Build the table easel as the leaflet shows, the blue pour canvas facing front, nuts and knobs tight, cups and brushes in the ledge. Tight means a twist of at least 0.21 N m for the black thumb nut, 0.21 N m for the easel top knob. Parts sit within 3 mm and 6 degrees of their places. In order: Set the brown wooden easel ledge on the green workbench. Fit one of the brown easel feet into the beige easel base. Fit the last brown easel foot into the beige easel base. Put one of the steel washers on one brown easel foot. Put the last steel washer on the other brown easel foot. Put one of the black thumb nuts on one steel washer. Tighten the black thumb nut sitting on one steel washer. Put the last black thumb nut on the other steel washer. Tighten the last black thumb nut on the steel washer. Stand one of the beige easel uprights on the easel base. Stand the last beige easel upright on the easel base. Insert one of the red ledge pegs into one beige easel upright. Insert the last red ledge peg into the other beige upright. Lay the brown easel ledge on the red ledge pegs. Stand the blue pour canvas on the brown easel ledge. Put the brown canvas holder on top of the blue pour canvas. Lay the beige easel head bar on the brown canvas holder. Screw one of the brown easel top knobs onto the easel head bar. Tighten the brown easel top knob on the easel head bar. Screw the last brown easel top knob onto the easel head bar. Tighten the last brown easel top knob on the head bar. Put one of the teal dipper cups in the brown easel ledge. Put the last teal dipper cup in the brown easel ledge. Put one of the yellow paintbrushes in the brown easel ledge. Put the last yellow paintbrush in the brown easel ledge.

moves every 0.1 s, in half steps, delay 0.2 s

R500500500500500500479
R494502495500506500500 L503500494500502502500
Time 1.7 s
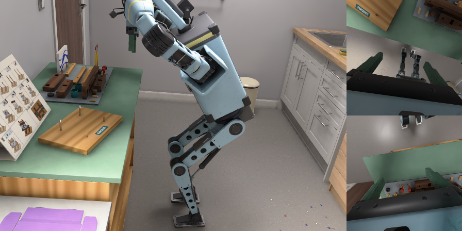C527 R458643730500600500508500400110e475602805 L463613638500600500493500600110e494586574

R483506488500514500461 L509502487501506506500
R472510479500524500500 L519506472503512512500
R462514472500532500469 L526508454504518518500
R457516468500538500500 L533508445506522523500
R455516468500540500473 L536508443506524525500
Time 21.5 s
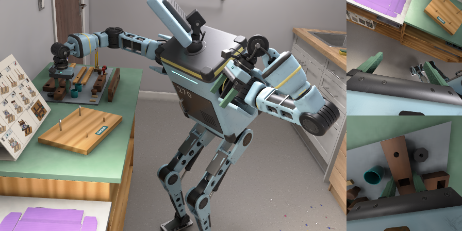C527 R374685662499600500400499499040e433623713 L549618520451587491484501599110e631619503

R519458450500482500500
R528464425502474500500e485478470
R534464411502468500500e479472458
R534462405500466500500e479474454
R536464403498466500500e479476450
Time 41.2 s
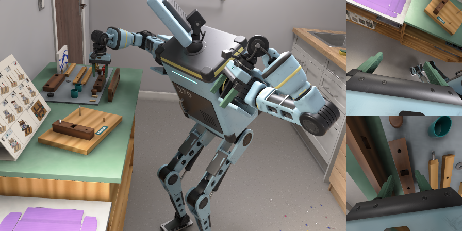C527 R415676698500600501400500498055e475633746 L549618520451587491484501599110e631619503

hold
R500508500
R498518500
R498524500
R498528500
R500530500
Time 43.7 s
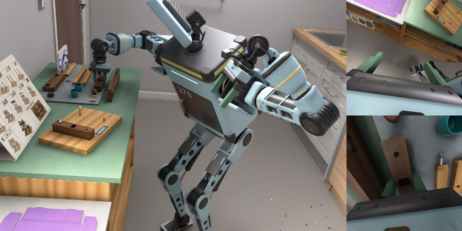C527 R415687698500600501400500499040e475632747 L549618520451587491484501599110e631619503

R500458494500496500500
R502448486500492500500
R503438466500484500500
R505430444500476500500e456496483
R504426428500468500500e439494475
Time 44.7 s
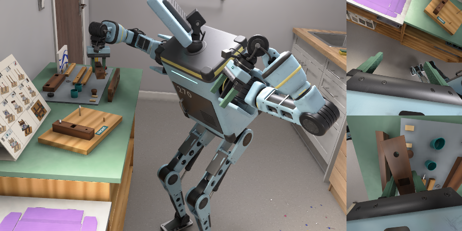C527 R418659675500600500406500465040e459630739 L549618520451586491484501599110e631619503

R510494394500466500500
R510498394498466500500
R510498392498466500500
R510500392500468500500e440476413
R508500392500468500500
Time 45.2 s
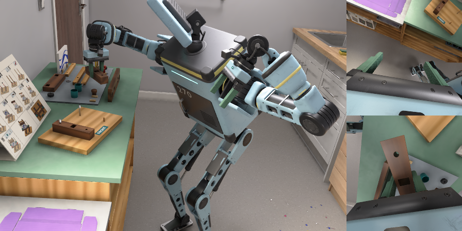C527 R421656647500600500422500437040e440623722 L549618520451587491484501599110e631619503

R508498394498466500500
R510502392498466500500
R510508394500466500500
R508516394500466500500e472490403
R508522398498468500500
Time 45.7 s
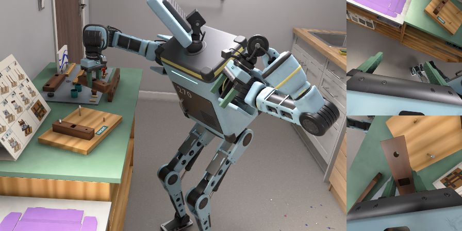C527 R424657618500600500446500416040e426618697 L549618520451587491484501599110e631619503

R508526408498470502500
R506528424500474502500
R501528456500486500500
R500526484
R500516500498500500500
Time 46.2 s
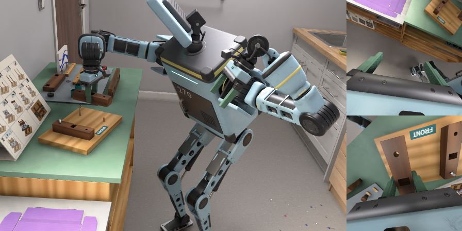C527 R427664594500600501470501405040e421618672 L549618520451587491484501599110e631619503

hold
hold
hold
R498506500
R498514502
R500516502
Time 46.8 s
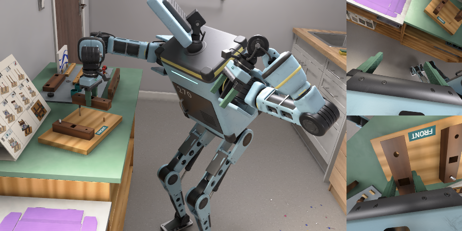C527 R427667593500600500470500404040e420620671 L549618520451586491484501599110e631619503

R500514500
R500516500
R500520500
R500528500
R500532500
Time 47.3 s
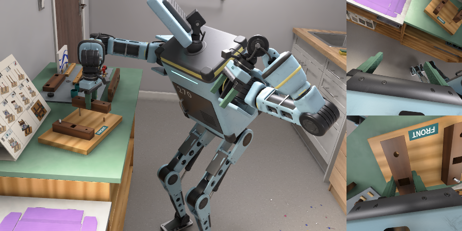C527 R427671593500600500470500405040e420622671 L549618520451587491484501599110e631619503

R500534500
R498538500
R498542502
R498542502e500510498
R498540502
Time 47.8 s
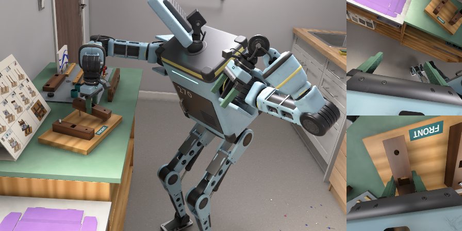C527 R427677593499600499470499404040e420625671 L549618520450586491484501599110e631619503

R498534502
R500530502
R500526502
hold
hold
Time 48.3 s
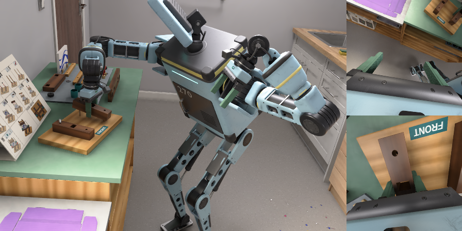C527 R427680593499600499470498405040e420626671 L549618520450586491484501599110e631619503

R500514502
R500502502
R500490502
R500476500
R500462500
R500458500
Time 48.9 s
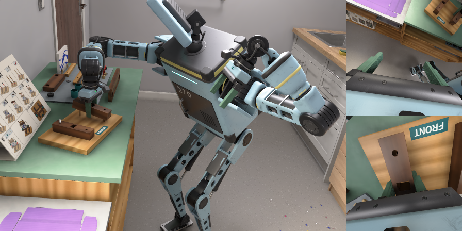C527 R427680593501600500470500404040e420626671 L549618520451587491484501599110e631619503

R500464500
R500466500
R500470500
R500476500
R500486500
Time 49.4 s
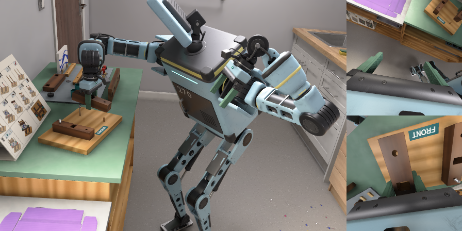C527 R427670593500600500470500405040e420622671 L549618520451586491484501599110e631619503

hold
hold
R502506498498500492500
R504514498496500486500
R502518500496500482500
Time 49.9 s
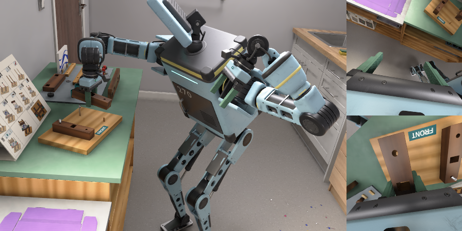C527 R427668593501600500470500404040e420621671 L549618520451587491484501599110e631619503

R504518500494500482500
R502516500496500488500
R500514500
R500510500
R500508500
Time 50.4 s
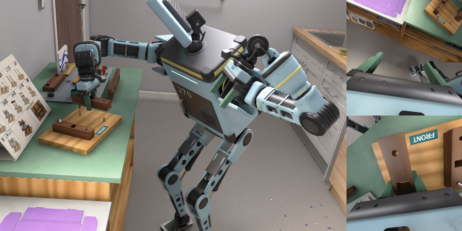C527 R427672593514599496471500404040e420625673 L549618520451587491484501599110e631619503

R500506500
hold
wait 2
R502502500
R502506500
R500510502500500498500
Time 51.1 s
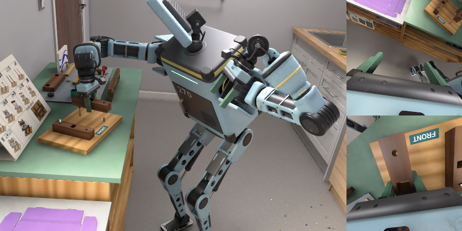C527 R427674593514599496471500404040e420626673 L549618520451587491484501599110e631619503

R500510502
R500514500
R500516500e500500502
R500520500
R500518500
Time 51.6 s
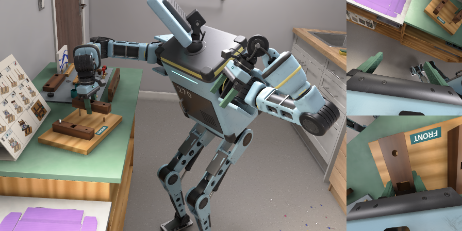C527 R428677593515599496470501404040e420627673 L549618520451587491484501599110e631619503

R500520500
R500520500
R500518500
R500514500
R500508500
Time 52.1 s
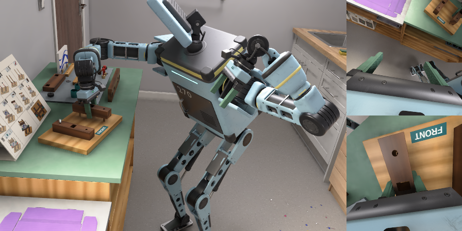C527 R428682593515599496471501404040e420629673 L549618520451587491484501599110e631619503

hold
hold
hold
R500500500500500500510
R500500500500500500503
hold
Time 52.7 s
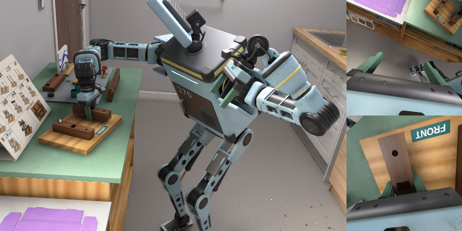C527 R428684593515599496471501404040e420630673 L549618520451587491484501599110e631619503

hold
hold
hold
R500500500500500500509
hold
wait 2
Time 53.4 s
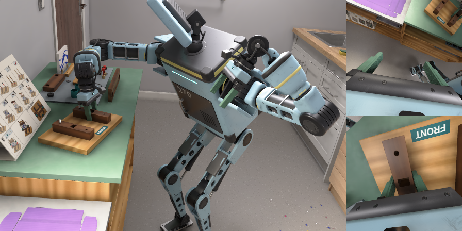C527 R428684593515599496471501404043e420630673 L549618520451587491484501599110e631619503

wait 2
R498486500
R496470502
R492448504
R488434510500500500497
R481428528
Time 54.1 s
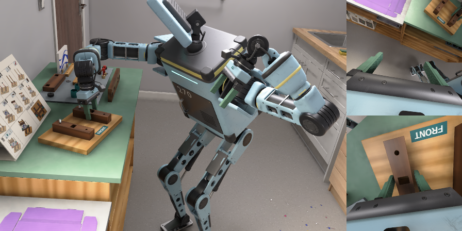C527 R427681593515599496471501404052e420628673 L549618520451587491484501599110e631619503

R473430553500500502497
R465434571500500504500e511470562
R462442583
R458456591502498502500
R454474597502498504495
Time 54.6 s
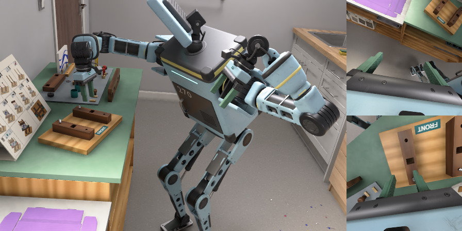C527 R421663603513599496471500404047e421621682 L549618520451586491484501599110e631619503

R452488599
R452496599502498504500
R452500601
R452500601502500504500
R452500601502500504500
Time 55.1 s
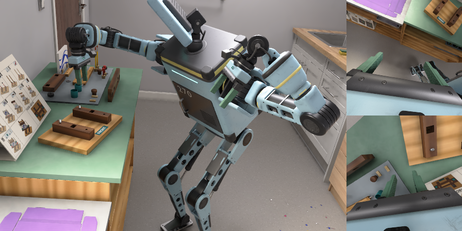C527 R408656629510599497472499404042e427621702 L549618520451586491484501599110e631619503

R452500599502498504500
R450502601
R452500601502498504500
R452500601
R452502601502500504500
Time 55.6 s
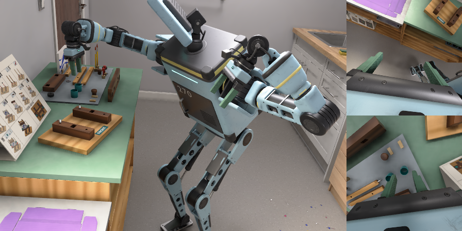C527 R394656655507600498473500404042e435623717 L549618520451586491484501599110e631619503

R452506599502500504500
R452514599502498504500
R454532595502498504500
R458548587502498506500
R462566579
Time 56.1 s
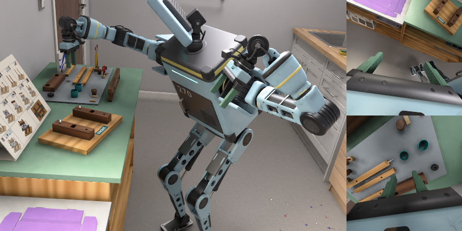C527 R381658682504600499474500403042e441624724 L549618520451586491484501599110e631619503

R467574569502500504500
R473574555502500504500
R481564540
R490548522
R496534508500500502500
